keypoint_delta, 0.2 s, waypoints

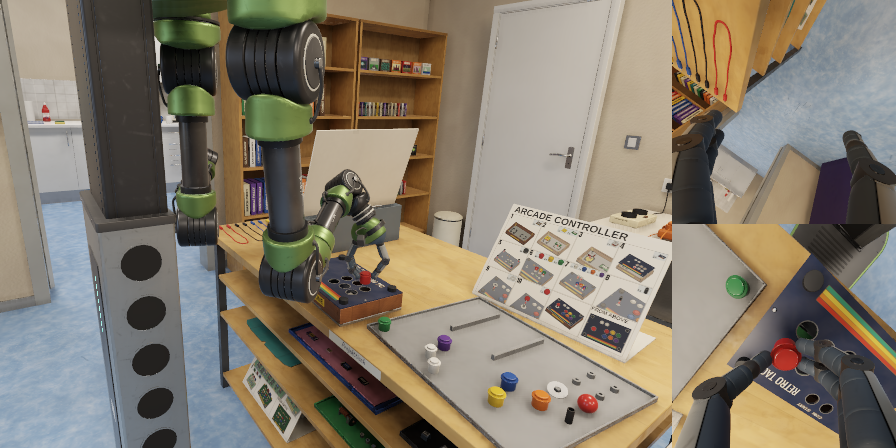R 98 451 1042, 0 100 -1, -97 1 24, 25, tips 0 -21 145, 12 21 146, -12 21 147. L -484 425 1406, -17 83 53, -50 39 -78, 126, tips 0 75 145, 12 -74 147, -12 -74 147. Base. Camera 1366, 1 29 96, 100 -4 0

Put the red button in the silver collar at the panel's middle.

R469503560487500510512499493t500509497i500491497m500491497 L500500500 B500500500
